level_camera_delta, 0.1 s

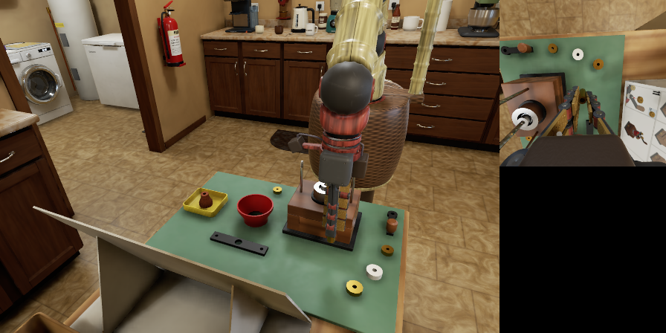R 144 436 493, 0 100 -1, -42 0 -91, 14. Camera 1399, -3 51 86, 100 5 0

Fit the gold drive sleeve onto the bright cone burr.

R502444519501500500494
